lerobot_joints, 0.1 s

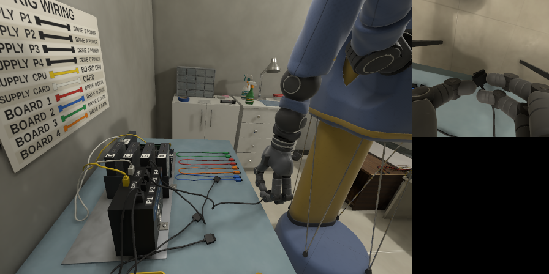R joints 139 35 134 132 9 -6 113, 333 -647 828, 1 -5 -100, 98 21 0, 7, tips 0 -18 159, 15 18 161, -15 5 159. Torso joints 684. Base. Camera 787 -902 1231, -91 9 -41, 7 100 7
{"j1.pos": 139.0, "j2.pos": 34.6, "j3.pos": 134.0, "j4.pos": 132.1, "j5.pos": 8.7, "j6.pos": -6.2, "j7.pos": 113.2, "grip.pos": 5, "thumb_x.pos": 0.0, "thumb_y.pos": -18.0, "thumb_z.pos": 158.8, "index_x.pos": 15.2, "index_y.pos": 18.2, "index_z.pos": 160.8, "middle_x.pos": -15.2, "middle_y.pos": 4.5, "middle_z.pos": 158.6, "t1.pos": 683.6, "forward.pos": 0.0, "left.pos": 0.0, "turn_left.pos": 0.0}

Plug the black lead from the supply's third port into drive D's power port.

{"j1.pos": 138.3, "j2.pos": 34.2, "j3.pos": 134.9, "j4.pos": 132.9, "j5.pos": 8.1, "j6.pos": -8.7, "j7.pos": 114.9, "grip.pos": 0, "thumb_x.pos": 0.0, "thumb_y.pos": -14.5, "thumb_z.pos": 157.5, "index_x.pos": 15.2, "index_y.pos": 11.1, "index_z.pos": 156.6, "middle_x.pos": -15.2, "middle_y.pos": 5.2, "middle_z.pos": 158.7, "t1.pos": 683.5, "forward.pos": 0.0, "left.pos": 0.0, "turn_left.pos": 0.0}
